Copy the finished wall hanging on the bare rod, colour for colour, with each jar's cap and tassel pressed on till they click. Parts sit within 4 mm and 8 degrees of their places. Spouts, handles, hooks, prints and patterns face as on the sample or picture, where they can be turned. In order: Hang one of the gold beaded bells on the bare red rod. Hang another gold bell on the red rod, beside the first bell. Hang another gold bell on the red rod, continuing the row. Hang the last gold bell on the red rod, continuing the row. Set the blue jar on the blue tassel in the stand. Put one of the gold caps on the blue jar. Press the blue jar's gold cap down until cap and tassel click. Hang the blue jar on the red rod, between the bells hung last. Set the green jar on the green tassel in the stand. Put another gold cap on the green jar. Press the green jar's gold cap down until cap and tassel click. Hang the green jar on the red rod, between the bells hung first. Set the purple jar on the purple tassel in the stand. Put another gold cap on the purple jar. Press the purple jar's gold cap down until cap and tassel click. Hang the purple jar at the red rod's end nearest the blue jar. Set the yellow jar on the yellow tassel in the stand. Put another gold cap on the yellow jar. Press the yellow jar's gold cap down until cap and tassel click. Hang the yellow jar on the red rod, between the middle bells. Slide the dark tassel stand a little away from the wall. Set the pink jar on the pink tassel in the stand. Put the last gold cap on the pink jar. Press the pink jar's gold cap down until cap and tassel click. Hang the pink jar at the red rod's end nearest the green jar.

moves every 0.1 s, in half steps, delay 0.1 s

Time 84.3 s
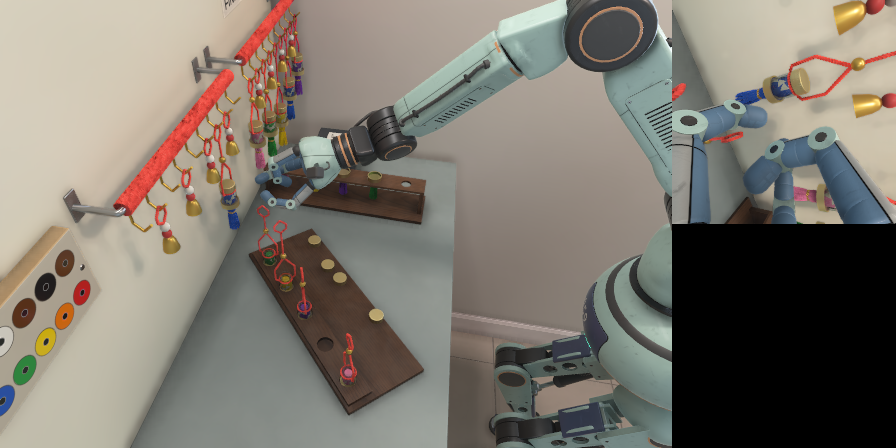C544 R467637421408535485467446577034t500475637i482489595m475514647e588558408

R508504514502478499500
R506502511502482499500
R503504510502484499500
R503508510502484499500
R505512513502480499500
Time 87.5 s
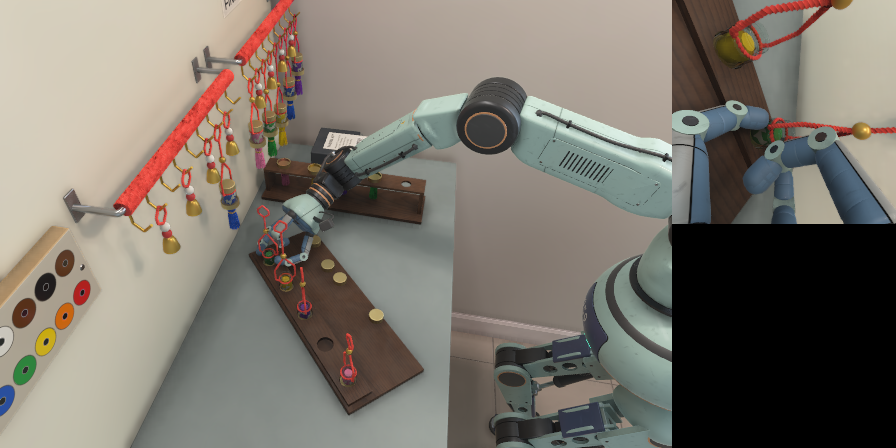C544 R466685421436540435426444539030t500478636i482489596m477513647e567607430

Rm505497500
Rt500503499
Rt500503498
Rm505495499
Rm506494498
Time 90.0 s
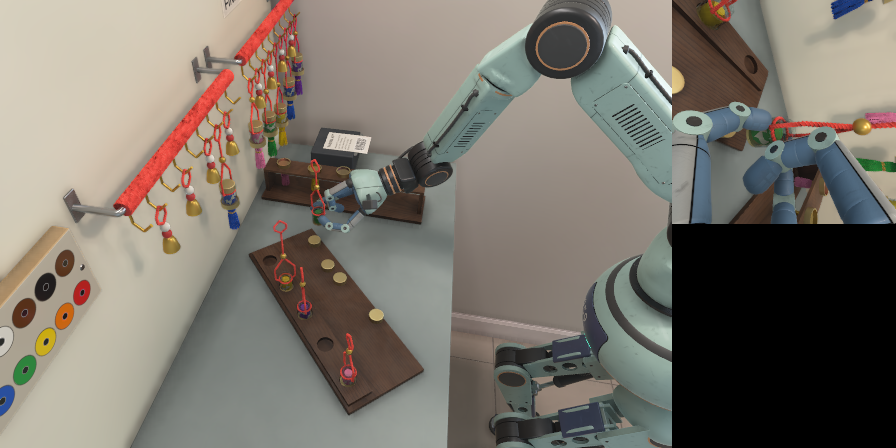C544 R493669438409540489467445576027t500479636i482489595m480512648e584568422

R550488530500540500500
R549488528500540500500
R549488528500540500500
R550488530500540500500
R551488531500540500500
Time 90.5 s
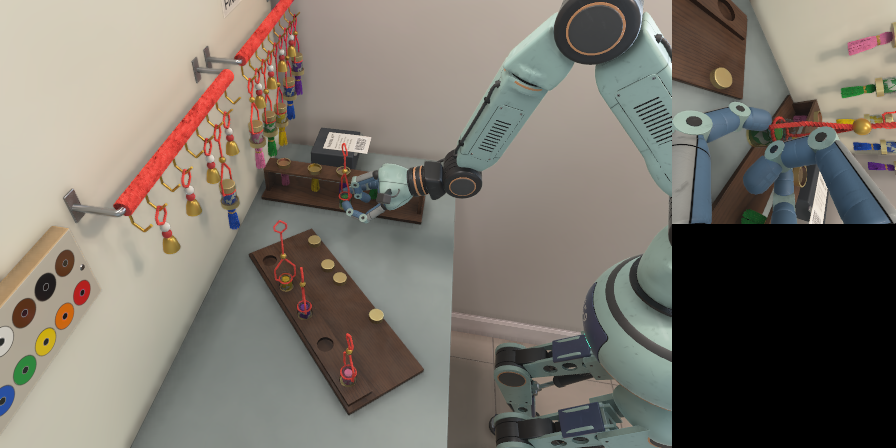C544 R507666447411540523496444583027t500479636i482489595m480512648e589560416

R550488530500538500500
R548488529501538502500
R545488528501540502500
R548488529500540500500
R548488529500540500500
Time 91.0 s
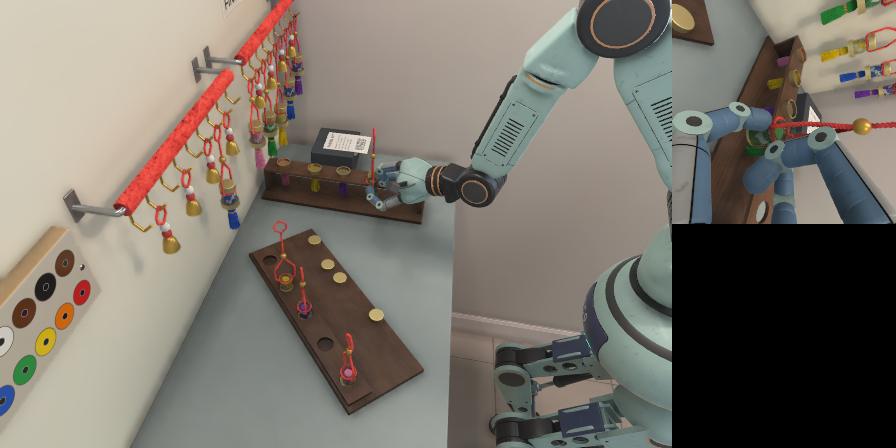C544 R522662456425540553526444579027t500479636i482489595m480512648e593555411

R546488530500540500500
R540488528501536502500
R530490522501526502500
R519494515500518500500
R510498506500510500500
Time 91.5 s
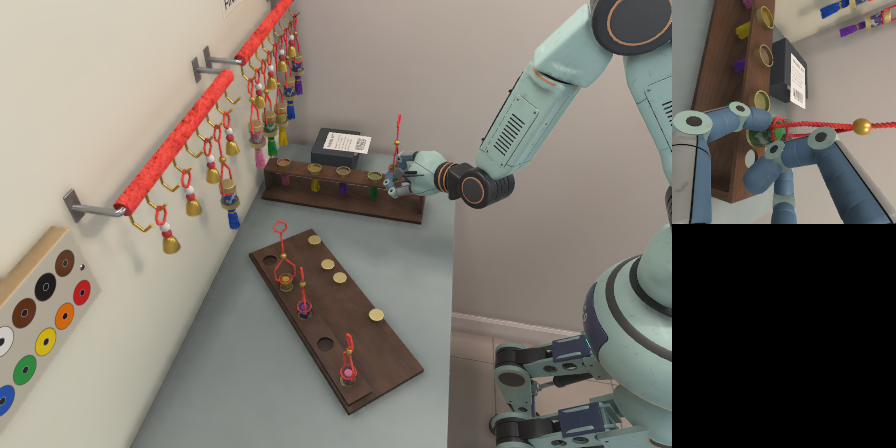C544 R534660464444539573549444567027t500479636i482489596m480512648e595553407

hold
hold
hold
hold
R487502509
R475504521501500502500
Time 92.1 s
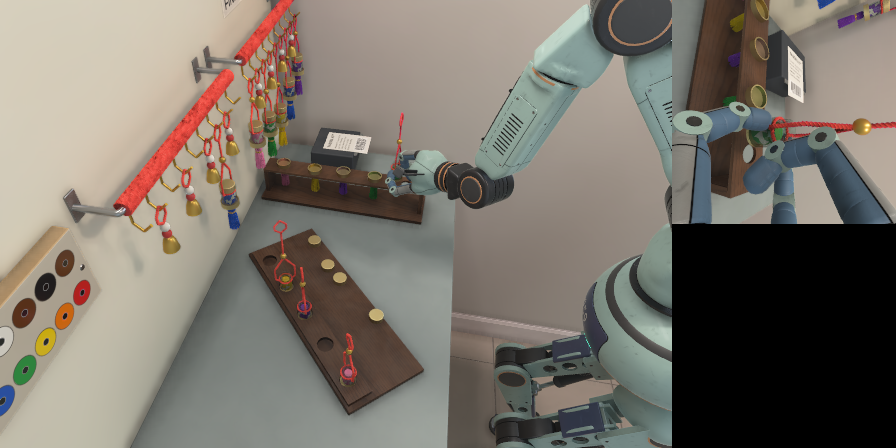C544 R534660464446539575550444566027t500479636i482489595m480512648e595553407

R466508530
R462510534501500502500
R465512533503500501500
R470512525503500501500
R483514514
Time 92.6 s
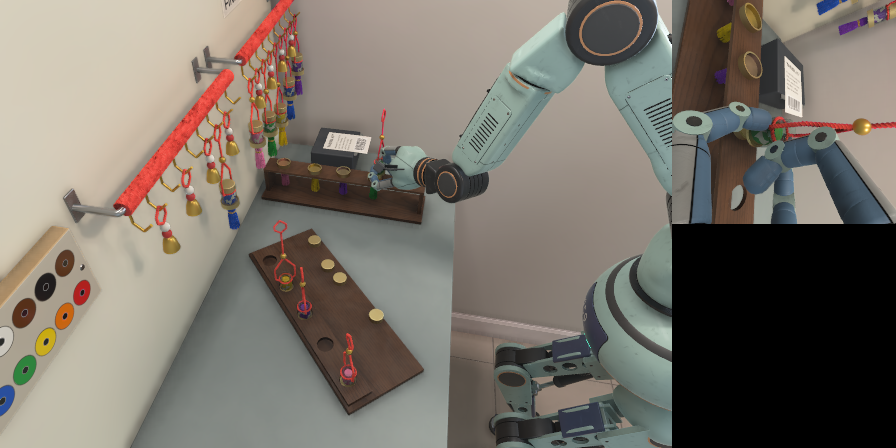C544 R525662472446538575551443565027t500479636i482489596m480512648e590558411

R492518507
R496518502
R498516501
hold
hold
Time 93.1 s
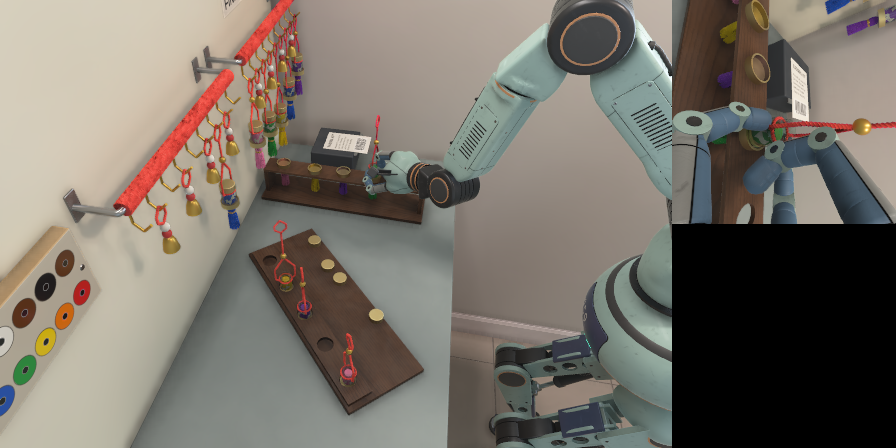C544 R523667474446537575551443565027t500479636i482489595m480512648e586562413

hold
Rt500496501m497502499
Rt500495501
Rt500495500m497502499
Rt500498500m497502499
Rt500501500
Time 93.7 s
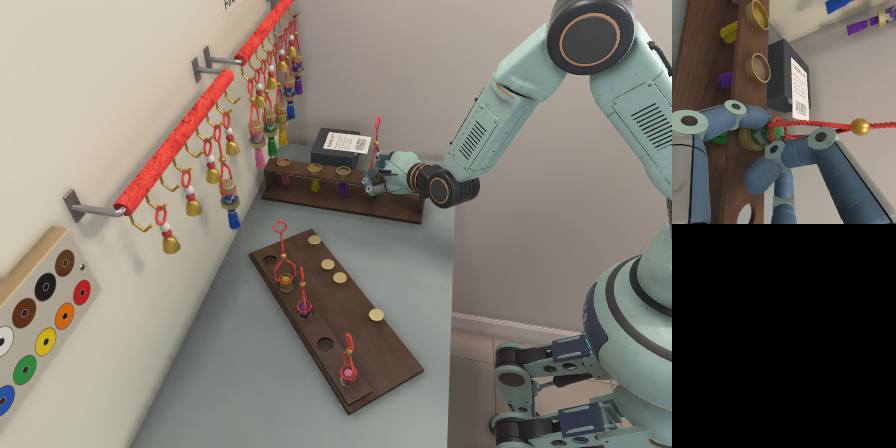C544 R523667474446537576551443565032t500474637i482489595m477513647e586562413

Rt500503500
hold
hold
hold
R510500490
R524498478
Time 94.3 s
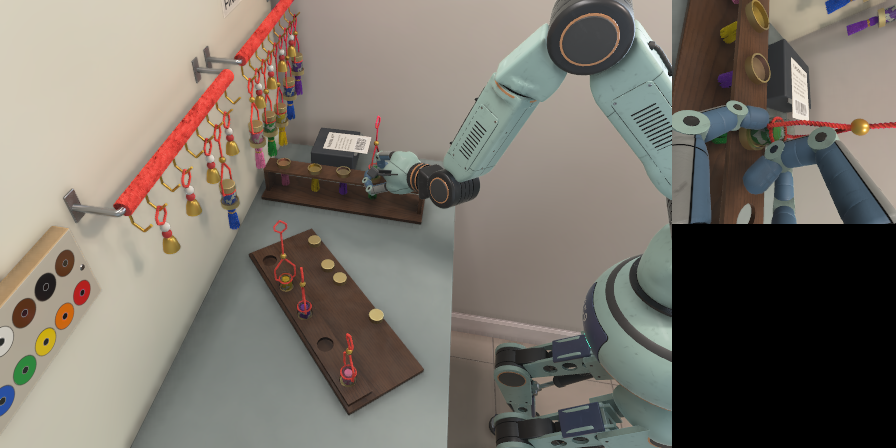C544 R523666474446537576551443565032t500477637i482489595m475514647e586562413

R538498457499500498500
R544500435497498495500
R529504416494492489500
R512512405489488483500
R499516402488488482500
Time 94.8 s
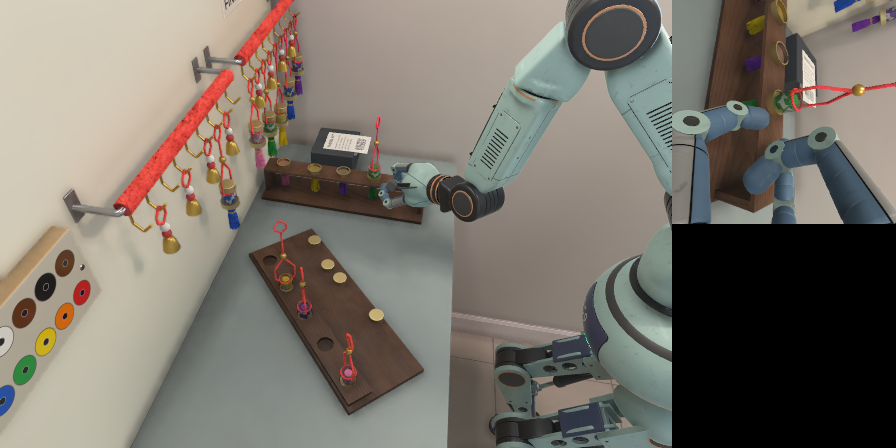C544 R531667459445541573547443567032t500477637i482489595m475514647e589557406

R495516398487488480500
R497518399487488480500
R497516399487486480500
R497516399487486480500
R497516402487488480500
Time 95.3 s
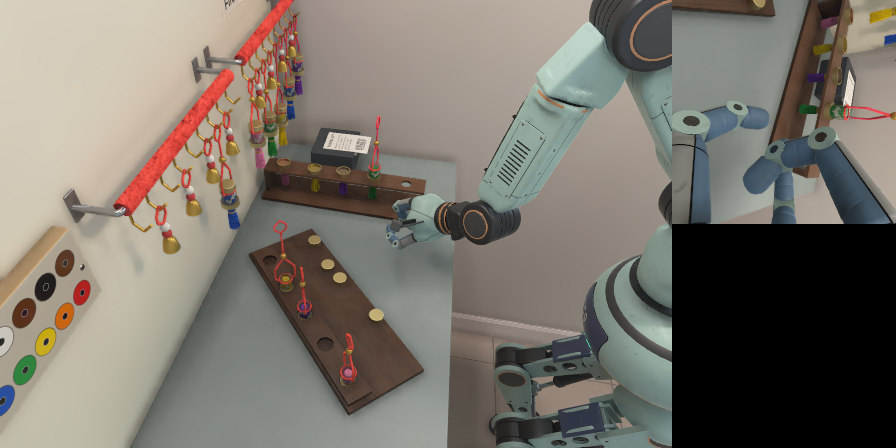C544 R531671432447559561528444578032t500477637i482489595m475514647e593552395

R496516400487486480500
R494516401485486481500
R497516402485488481500
R497516402487488480500
R496516404488486482500
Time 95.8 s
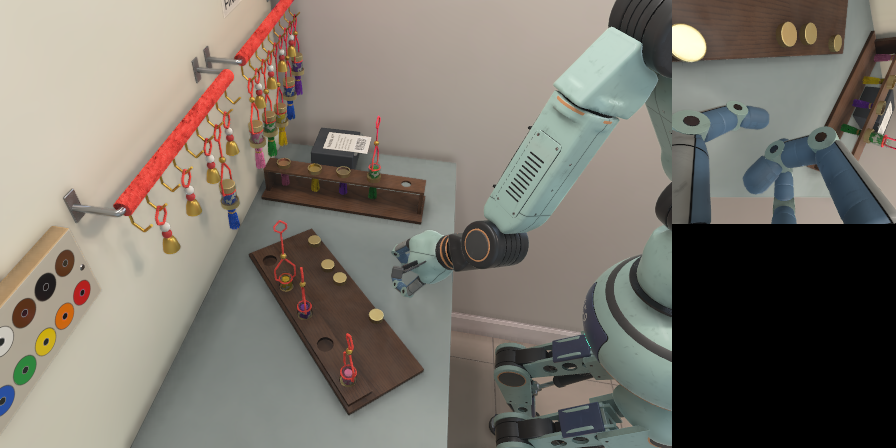C544 R531676404453575547509451587032t500477637i482489595m475514647e595550386

R495516412489488483500
R496512434491492487500
R498506458493494490500
R500502484
hold
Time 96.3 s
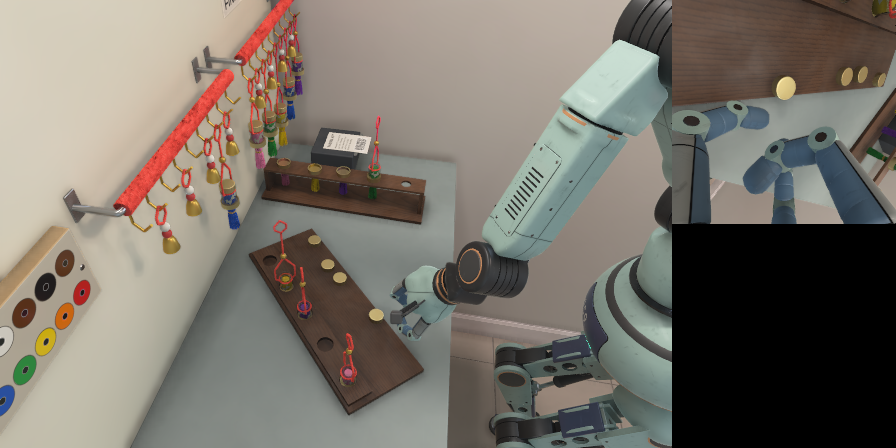C544 R530680383460584536494458591032t500477637i482489595m475514647e594551380

R500500500
hold
R498502501
R487510505502500499500
R473520510504500498500
R462530514505500497500
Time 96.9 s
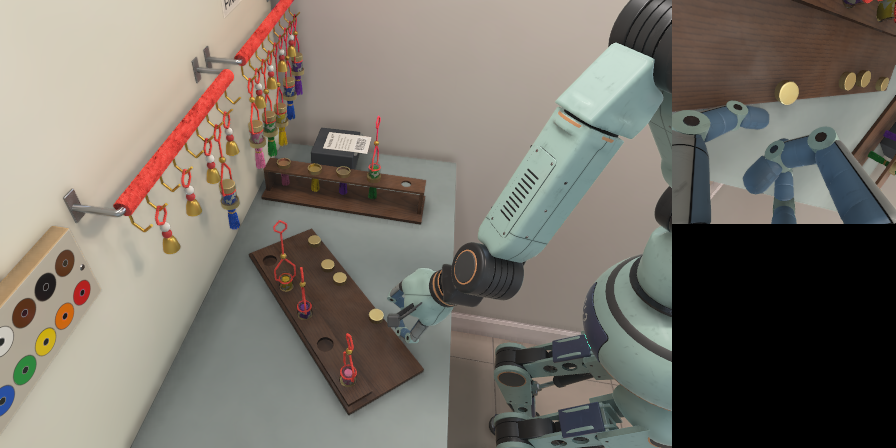C544 R528681383461584536493458590032t500477637i482489595m475514647e593552379

R458534516506500499500
R466530514
R477520508502500499500
R487510505
R496504502
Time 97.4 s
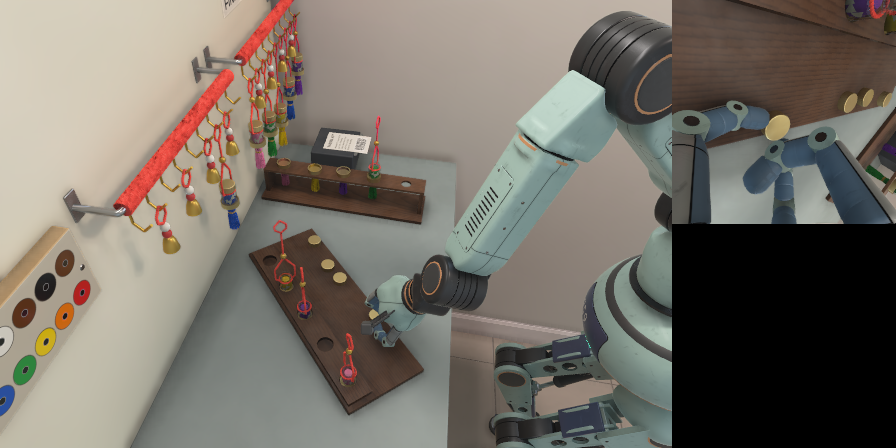C544 R520689387462584539493455589032t500477637i482489595m475514647e584560379

hold
Rt500501499
Rt500505500m504498501
hold
Rm504498500
Rt500502499m505497499
